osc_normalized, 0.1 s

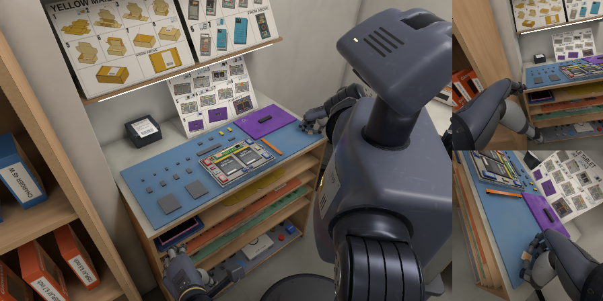R 125 -610 9, 0 0 -100, 100 -9 0, 6, tips 18 31 107, 18 61 108, 6 44 66, -10 40 58, -21 40 53. L 391 145 145, -4 -56 -83, -84 46 -27, 96, tips 15 12 123, 21 -106 124, 4 -106 125, -13 -107 122, -28 -104 102. Camera 219 468 817, 20 -73 -66, -97 -23 -4

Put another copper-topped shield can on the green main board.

[0.006, 0.005, 0.046, 0.000, 0.000, 0.000, 1.00, 0.000, 0.000, 0.000, 0.000, 0.000, 0.000, 0.000, 0.000, -0.008, 0.000, 0.000, 0.000, 0.000, 0.000, 0.000, 0.000, 0.000, 0.000, 0.000, 0.000, 0.000, -1.00, 0.000, 0.000, 0.000, 0.000, 0.000, 0.000, 0.000, 0.000, 0.000, 0.000, 0.000, 0.000, 0.000, 0.000, 0.000]
